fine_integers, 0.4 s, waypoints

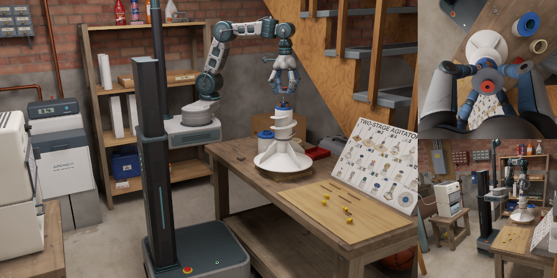R 442 -160 398, 0 0 -100, 100 -3 0, 64, tips 0 -41 157, 42 0 157, 0 41 157, -41 0 157. Base. Camera -402 -1599 712, 29 90 -31, 95 -32 -5
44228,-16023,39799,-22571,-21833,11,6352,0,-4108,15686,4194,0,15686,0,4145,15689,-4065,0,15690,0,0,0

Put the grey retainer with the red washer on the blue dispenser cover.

47325,-8946,39869,-22564,-21852,21,4896,0,-3306,15474,3097,0,15353,0,3050,15391,-3219,0,15509,5,0,3
